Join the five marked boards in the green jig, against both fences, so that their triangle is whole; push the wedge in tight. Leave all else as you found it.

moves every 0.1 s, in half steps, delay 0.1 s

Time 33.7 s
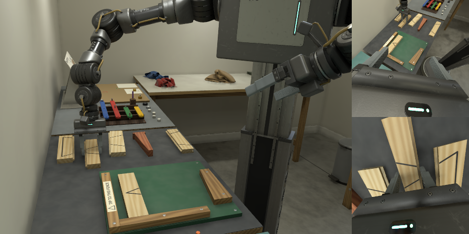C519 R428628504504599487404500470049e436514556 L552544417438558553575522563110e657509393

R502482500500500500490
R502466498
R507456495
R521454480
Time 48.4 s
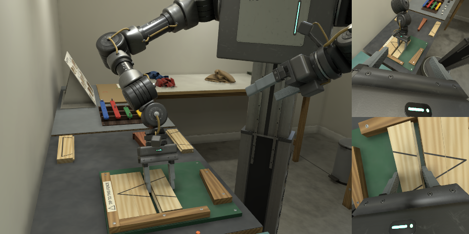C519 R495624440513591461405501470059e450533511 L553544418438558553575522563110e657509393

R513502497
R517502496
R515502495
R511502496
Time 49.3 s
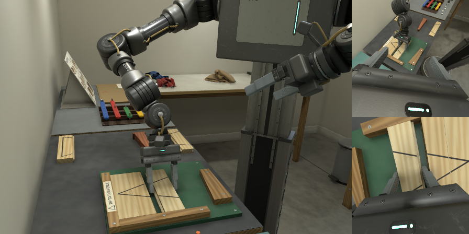C519 R497624439512591461405500470059e451534509 L552544418438558553575522563110e657509393

R507500495500498498510
hold
hold
R502500498500500500500
R502492500
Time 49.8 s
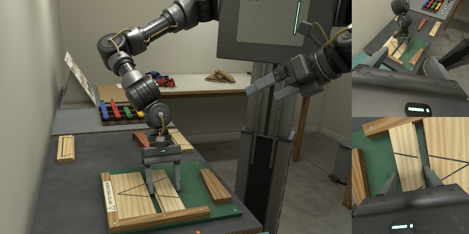C519 R498624439513591461405500469069e451534509 L553544417438558553575522563110e657509393

R502484502
R499470504
R500460510
R502458527
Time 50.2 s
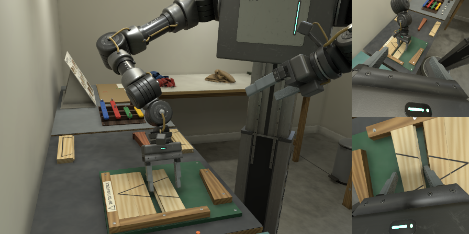C519 R498621439513591461405500469069e450532509 L552544418438558553575522563110e657509393

R503464550
R502476580
R503486601
R505492612502500500500
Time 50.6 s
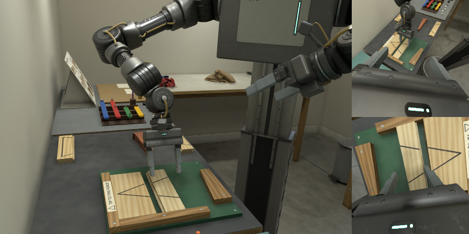C519 R498613449512591461405500470069e445528516 L553544417438558553575522563110e657509393

R505492612e476490579
R506494610e479490583
R505496612e484492595
R505498612
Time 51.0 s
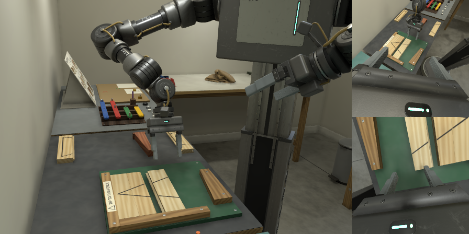C519 R499612472512592462405500470069e440527533 L552544418438558553575522563110e657509393

R503498613502500500500
R503500613
R505502612
R507504612
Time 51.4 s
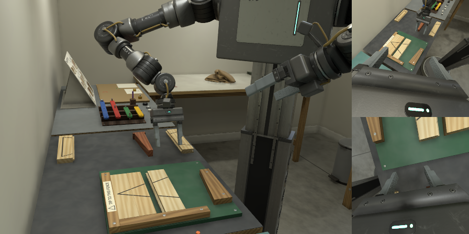C519 R500611495512592463405500470069e439525554 L552544418438558553575522563110e657509393

R505506612
R503508612500500500500
R504508610
R504510610
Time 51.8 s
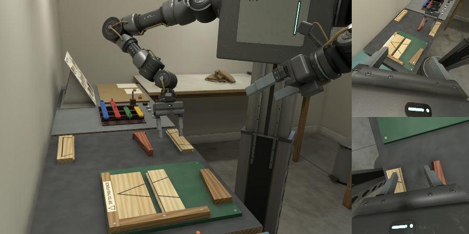C519 R501613518512592463405500470069e442519577 L553544418438558553575522563110e657509393

R504510610500500502500
R504512610
R502514607502500500500
R503514605
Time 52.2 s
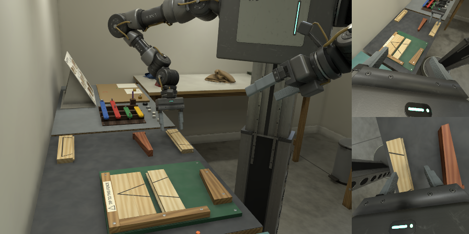C519 R502615541512592463405500470069e445514588 L552544417438558553575522563110e657509393

R504512597
R504510573
R502508546
R501504521
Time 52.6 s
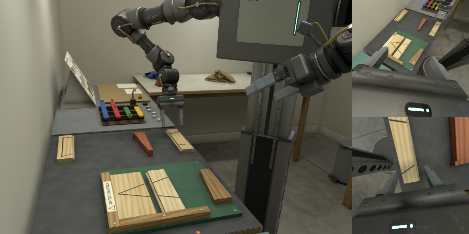C519 R502617560512593464405500470069e447512593 L552544418438558553575522563110e657509393

hold
R500500500
hold
hold
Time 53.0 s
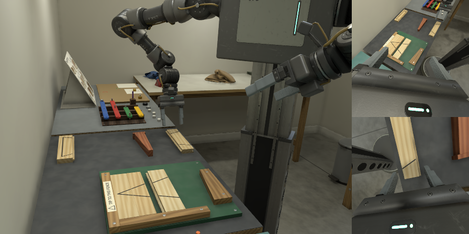C519 R502618563512593464405500470069e448512593 L552544417438558553575522563110e657509393

R500506502
R500514502e500516492
R500526500
R500532500
R502534502
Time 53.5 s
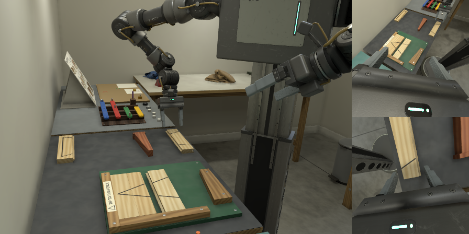C519 R502620563512593464405500470069e447515592 L553544418438558553575522563110e657509393

R502530502
R502522502
R500512502
hold
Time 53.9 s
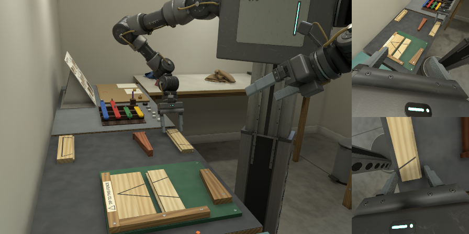C519 R502626564512593464405500470069e449519591 L552544418438558553575522563110e657509393

hold
hold
R500500500
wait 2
R500500498500500500460
R501500496500500500460
R500500498500500500460
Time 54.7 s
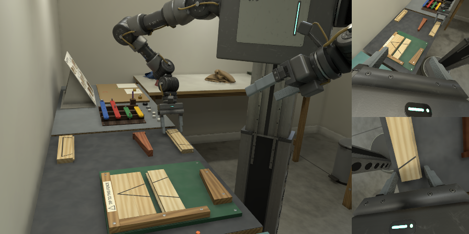C519 R502627564512593464405500470069e449520591 L552544418438558553575522563110e657509393

R500500500500500500460
R500500500500500500460
R500498500500500500490
R500492500500500500490
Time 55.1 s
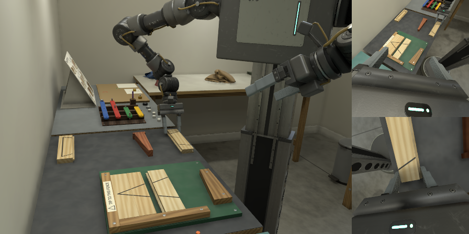C519 R502627563512593464405500470052e449520591 L552544417438558553575522563110e657509393

R500482500500500500490
R500468498
R497458495
R486456478
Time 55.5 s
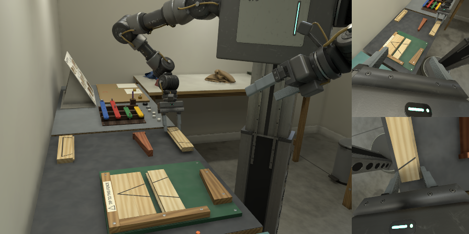C519 R502624563512593465405500470052e448517592 L552544418438558553575522563110e657509393

R477462458
R465472430
R456480414
R451484402
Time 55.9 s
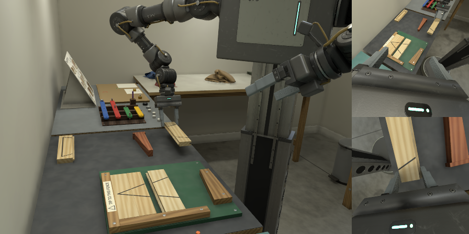C519 R498616555512593465405500470052e445508591 L553544418438558553575522563110e657509393

R453486401
R459488400
R464490399
R471492395
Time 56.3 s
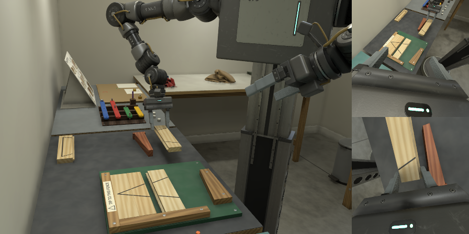C519 R489614535512593465405500470052e443504588 L552544417438558553575522563110e657509393

R481494395
R492496393
R504498392e484552425
R520502394
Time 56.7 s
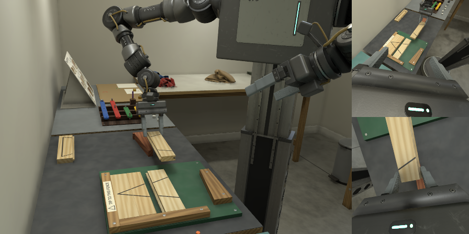C519 R484612513512593464405500470052e440512579 L552544418438558553575522563110e657509393

R530504396
R543508403
R552510407
R559510415
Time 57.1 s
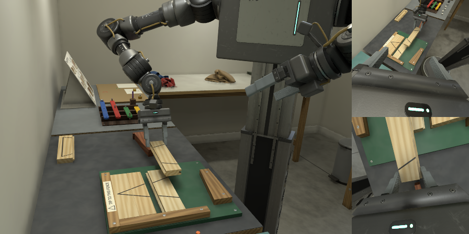C519 R490613492512593465405500470052e439524559 L552544417438558553575522563110e657509393

R556510425
R544508444
R529506464
R516502485
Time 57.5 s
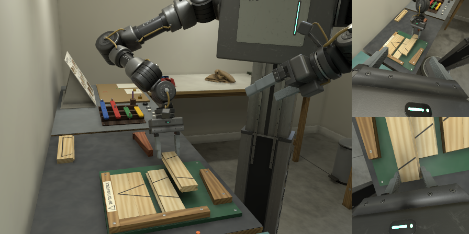C519 R500616476511593465405500470052e443534539 L553544417438558553575522563110e657509393

R507500497
hold
R500500500
hold
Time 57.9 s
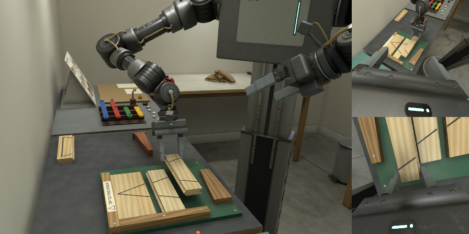C519 R502616474512593464405500470052e444536536 L552544418438558553575522563110e657509393

hold
R500498500
hold
hold
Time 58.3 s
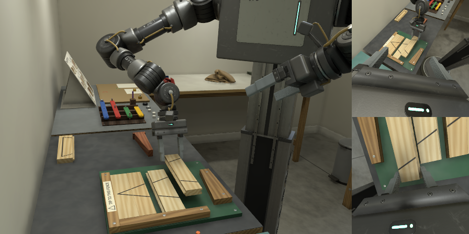C519 R502616474512593465405500470052e444536536 L553544417438558553575522563110e657509393

hold
R502506500
R502514500
R502524500e507508497
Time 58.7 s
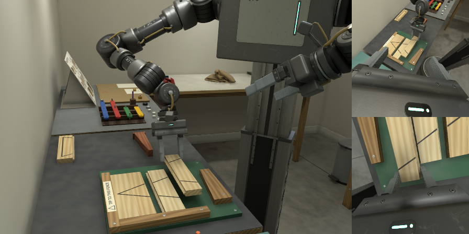C519 R502617474512593465405500470052e444536536 L552544417438558553575522563110e657509393

R502530500500500500500e509510496
R500530500e510514502
R500526500500500500500
R494514499
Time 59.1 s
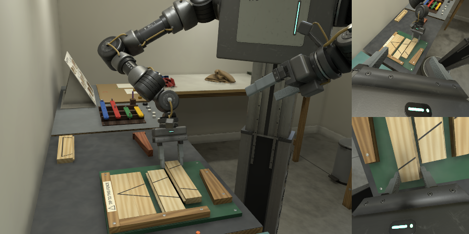C519 R502623474511593465405500470052e445538536 L552544417438558553575522563110e657509393

R489506495
R479502493
R473502492502502500500
R471502491
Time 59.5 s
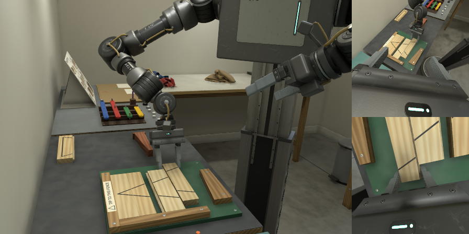C519 R500624473511593465405500470052e445539537 L553544418438558553575522563110e657509393

R473502492
R477502495500504500500
R479502495
R485502494
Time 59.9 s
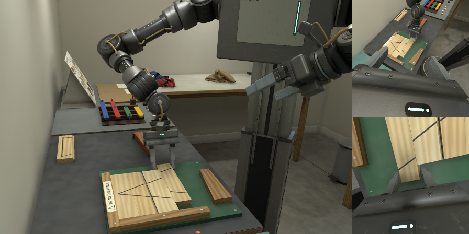C519 R495624472511593465404500471052e444537538 L553544417438558553575522563110e657509393

R491502496
R493502496
hold
R495502497500504502500
hold
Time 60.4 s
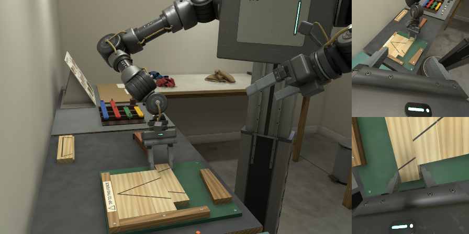C519 R494624472512593465405501470052e444536538 L553544418438558553575522563110e657509393

hold
R495502497500504500522
R495500497
hold
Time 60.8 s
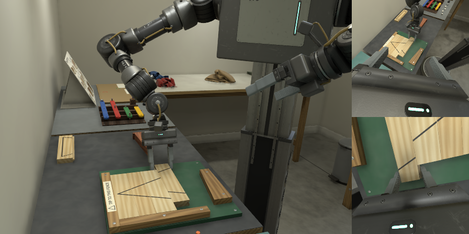C519 R494624472511593465405501470052e444536538 L553544418438558553575522563110e657509393

hold
R500496500
R504488501
R506474501
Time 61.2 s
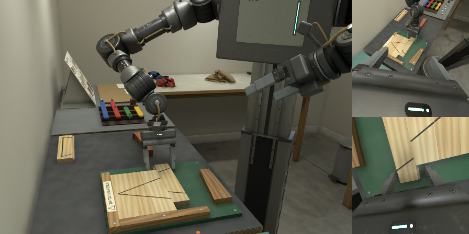C519 R493624471511593465404500472074e444536538 L552544417438558553575522563110e657509393

R504462501500502500500
R491458504500512500500
R476462507500526500500
R458474511502542500500
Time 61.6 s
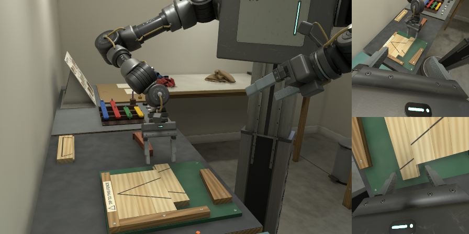C519 R492616472508593464403500477074e442533538 L553544417438558553575522563110e657509393

R448484513502556500500
R437490514500564500500
R435492516500568500500
R432494517502570500500
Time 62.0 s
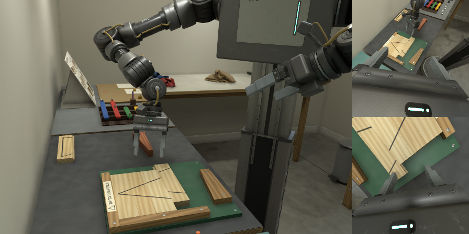C519 R481613474494593464402500517074e441530541 L553544417438558553575522563110e657509393

R435494516502568500500
R433496513500570500500e497486479
R435496516500570500500
R433496515502570500500
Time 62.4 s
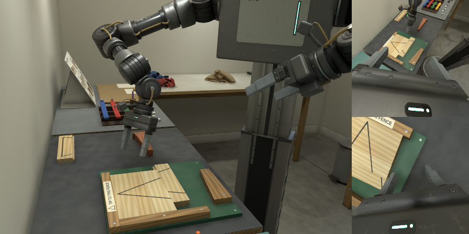C519 R468612478478593472422501562074e440527540 L552544417438558553575522563110e657509393

R435498516502568500500
R435502516502570500500e495480466
R435502516502570500500e491462457
R433502515500570500500e491454457
